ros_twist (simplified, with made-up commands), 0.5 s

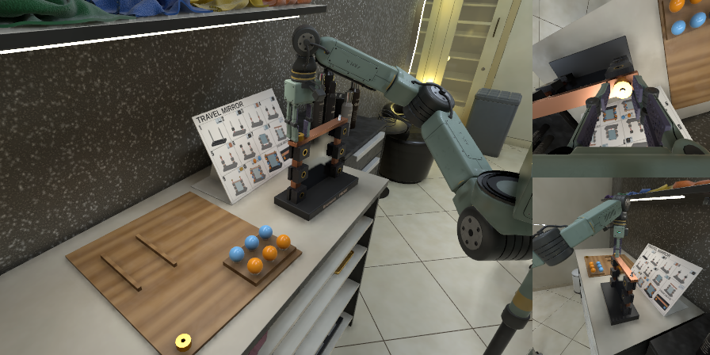R 742 -84 255, 0 0 -100, 40 92 0, 36. Base. Camera 295 705 625, 50 -71 -50, -81 -59 1

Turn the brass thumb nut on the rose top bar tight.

twist: {linear: {x: 0.000, y: 0.000, z: 0.000}, angular: {x: 0.00, y: 0.00, z: 0.00}}
gripper: {position: 0.012}
cmd_vel: {linear: {x: 0.000, y: 0.000}, angular: {z: 0.000}}
